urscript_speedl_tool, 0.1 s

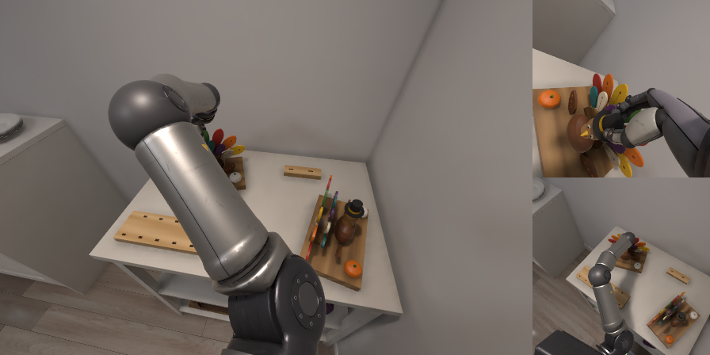R -223 406 583, 0 100 0, -63 0 78, 20, tips 13 21 105, 21 53 106, 5 54 105, -8 36 47. Base. Head -78 45. Camera 1455, 0 71 71, 100 0 0

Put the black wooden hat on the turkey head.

speedl(in_tool([-0.014, 0.015, 0.011, -0.05, 0.07, 0.00]), a=5)
rq_move(237)
set_thumb([0.000, 0.000, 0.000])
set_index([0.000, 0.000, 0.000])
set_middle([0.000, 0.000, 0.000])
set_ring([0.000, 0.000, 0.000])
set_base([0.000, 0.000, 0.00])
set_head([0.00, 0.00])
